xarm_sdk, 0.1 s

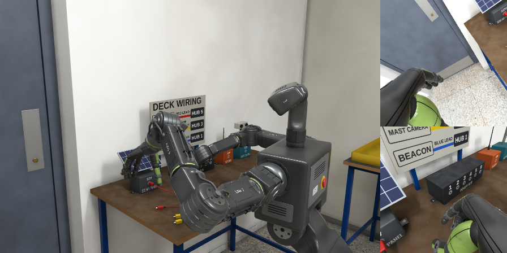R 601 -96 99, 60 22 -77, 35 -94 0, 17, tips 15 24 125, 15 70 125, 6 43 74, -10 40 66, -22 39 60. L 361 390 282, -1 0 -100, -100 0 1, 96, tips 15 12 123, 21 -106 124, 4 -106 125, -13 -107 122, -28 -104 102. Base. Camera -366 1135 692, 58 -78 -23, -80 -60 0
right.set_servo_cartesian([600.7, -96.1, 99.2, 179.7, -40.0, 20.7])
right.set_gripper_position(152)
right.move_thumb(15.1, 24.4, 124.7)
right.move_index(15.0, 69.9, 125.3)
right.move_middle(6.4, 43.2, 73.7)
right.move_ring(-10.1, 40.0, 65.9)
right.move_little(-21.7, 39.2, 59.9)
left.set_servo_cartesian([361.1, 390.1, 282.1, 179.5, 0.1, -90.0])
left.set_gripper_position(850)
left.move_thumb(15.0, 12.0, 123.1)
left.move_index(21.1, -105.7, 124.2)
left.move_middle(4.0, -106.2, 125.3)
left.move_ring(-12.6, -106.9, 121.5)
left.move_little(-28.1, -104.4, 102.2)
base.move(0.0, 0.0, 0.0)

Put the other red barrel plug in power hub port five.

right.set_servo_cartesian([583.4, -52.8, 94.6, 179.7, -39.9, 27.3])
right.move_thumb(15.3, 24.3, 124.8)
right.move_index(14.8, 69.4, 125.2)
right.move_middle(5.8, 43.8, 74.0)
right.move_ring(-10.1, 40.9, 65.4)
right.move_little(-21.4, 39.3, 59.5)
left.set_servo_cartesian([361.1, 390.6, 281.9, 179.5, 0.0, -90.0])
base.move(0.0, 0.2, 0.0)
